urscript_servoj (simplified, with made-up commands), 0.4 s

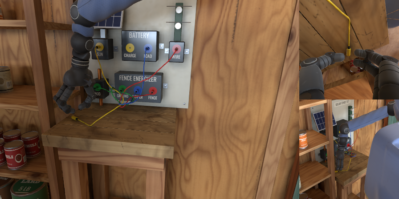R joints 93 12 -108 101 -60 1 9, 669 162 814, -3 21 -98, -98 17 7, 23, tips 0 -23 159, 15 22 160, -15 22 160. Torso joints 673. Camera 160 -465 1093, 83 48 -29, 50 -86 2
servoj([1.6220, 0.2090, -1.8831, 1.7658, -1.0549, 0.0228, 0.1589])
rq_move(217)
set_thumb([0.000, -0.023, 0.159])
set_index([0.015, 0.022, 0.160])
set_middle([-0.015, 0.022, 0.160])
set_torso([0.673])

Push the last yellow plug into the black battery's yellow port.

servoj([1.6013, 0.1982, -1.9076, 1.7494, -1.0299, 0.0048, 0.1473])
rq_move(216)
set_middle([-0.015, 0.023, 0.160])
set_torso([0.674])
